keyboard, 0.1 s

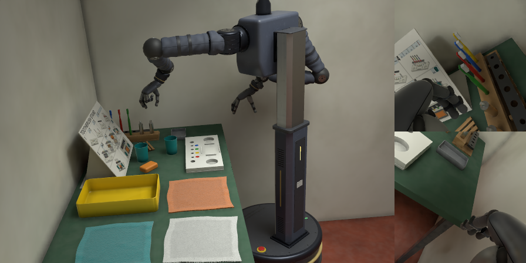R 204 823 2241, 0 100 0, -100 0 7, 96, tips 15 -12 123, 21 106 124, 4 106 125, -13 107 122, -28 104 102. L -297 709 2128, 1 100 0, 97 -1 25, 41, tips 15 -19 124, 23 -75 126, 6 -75 125, -10 -41 66, -21 -39 60. Base. Camera 906, -3 38 92, 100 7 0

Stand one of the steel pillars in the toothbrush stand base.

L> a3 f8 w1 q1
